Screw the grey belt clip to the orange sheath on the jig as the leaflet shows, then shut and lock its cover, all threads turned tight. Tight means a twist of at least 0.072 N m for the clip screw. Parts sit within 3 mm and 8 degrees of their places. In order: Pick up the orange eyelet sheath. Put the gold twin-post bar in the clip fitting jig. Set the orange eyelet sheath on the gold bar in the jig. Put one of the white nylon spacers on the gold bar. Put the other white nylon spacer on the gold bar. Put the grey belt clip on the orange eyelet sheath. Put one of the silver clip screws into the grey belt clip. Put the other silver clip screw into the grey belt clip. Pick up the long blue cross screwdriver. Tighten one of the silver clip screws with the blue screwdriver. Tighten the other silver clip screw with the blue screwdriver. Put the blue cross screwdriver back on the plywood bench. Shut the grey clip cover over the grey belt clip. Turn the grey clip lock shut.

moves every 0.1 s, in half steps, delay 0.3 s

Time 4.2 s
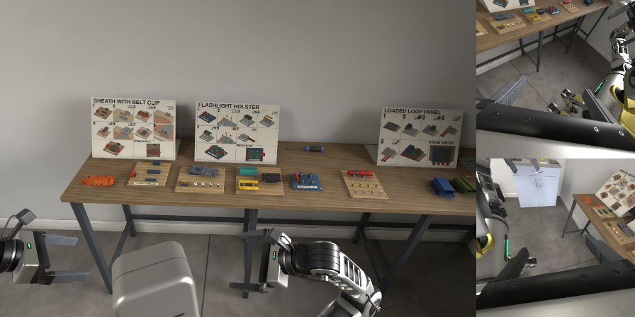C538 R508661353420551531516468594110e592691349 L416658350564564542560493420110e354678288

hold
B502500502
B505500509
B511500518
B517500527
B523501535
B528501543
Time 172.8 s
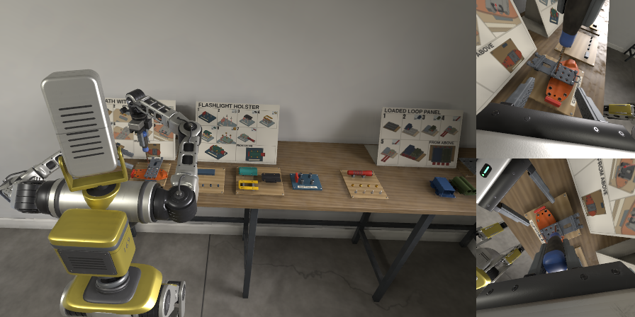C538 R405690517500600501541499591029e463650477 L389713513579557521526500403079e302700447

R497506497500616500500
R496506500500616500500
R496506502498616501500
R498504501499616503500
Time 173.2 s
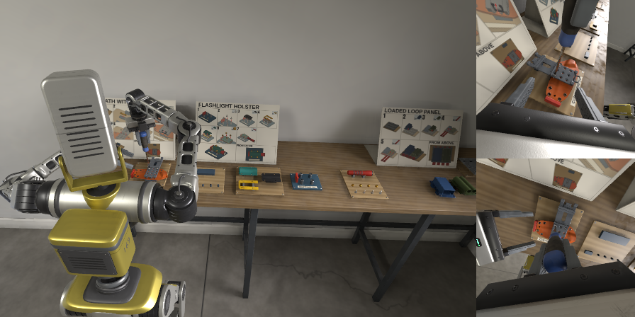C538 R405690517500600500591500541029e463649477 L389713513579557521526500403079e302700447

R497504499501616502500
R498504501501616502500
R499504503499616503500
R499504503499616503500
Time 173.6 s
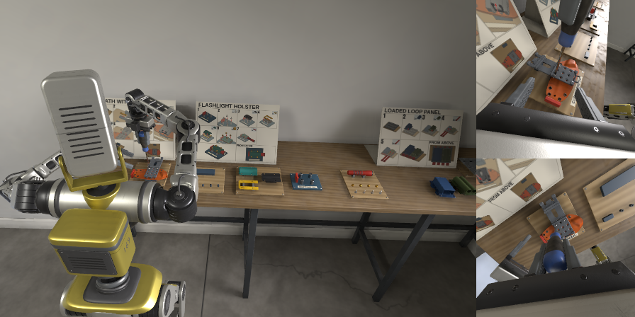C538 R405690517501600501587500450029e462648476 L389713513579557521526500403079e302700447

R496504502500612500500
R496504502500594500500
R500504500501570502500
R500496500501538502500
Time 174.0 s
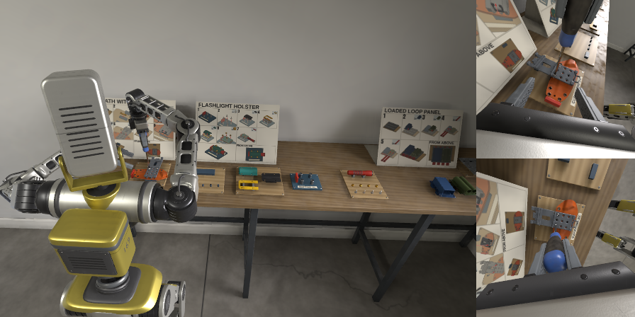C538 R405690517500600500531500405029e462647476 L389713513579557521526500403079e302700447

R500490500501510502500
R498490501500480500500
R500494500500452500500
R499498498500420500500
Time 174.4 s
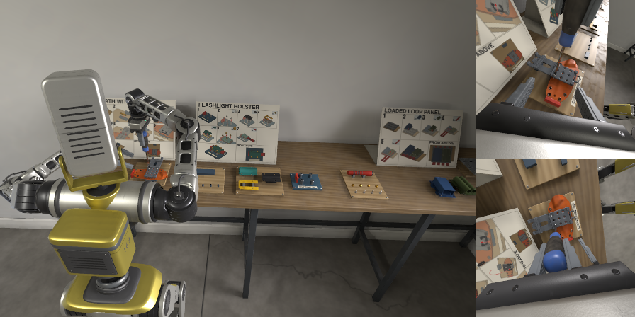C538 R404689517500600500491500400029e462646476 L389713513579557521526500403079e302700447

R499500498500398500500
R502500499500388500500
R502500499500386500500
R501500497500386500500
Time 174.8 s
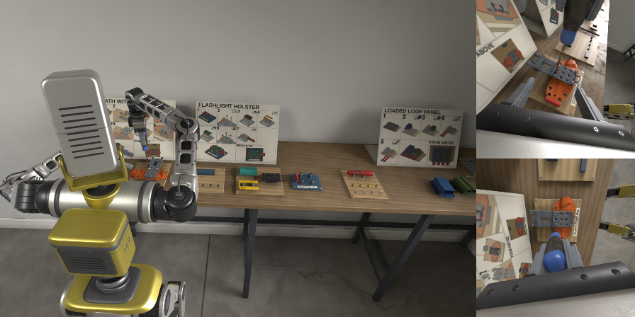C538 R404688517500600500533500406029e462646476 L389713513579557521526500403079e302700447

R501500497500386500500
R502498499500386500500
R501498502500386500500
R501500502500388500500
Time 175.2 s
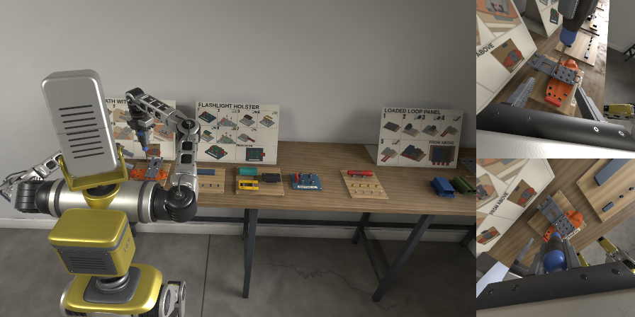C538 R404689517500600500592500461029e462648476 L389713513579557521526500403079e302700447

R500500500500386500500
R502500499500386500500
R502500499500386500500
R501500502500386500500
